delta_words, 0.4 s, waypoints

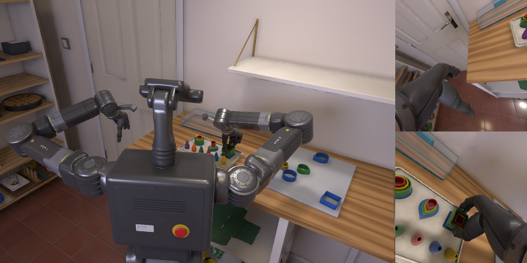R 165 703 1117, 0 100 0, 58 0 81, 43, tips 15 17 124, 24 75 125, 6 75 125, -10 42 56, -22 42 51. L -320 622 1092, 0 100 0, -8 0 -100, 96, tips 15 12 123, 21 -106 124, 4 -106 125, -13 -107 122, -28 -104 102. Base. Camera 758, 1 49 87, 100 -2 0

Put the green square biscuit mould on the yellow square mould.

R down 14 tipaway 0 close 14t501514498i499493499m500493499r500500500l500500501 L right 0 tipaway 0 B500500500
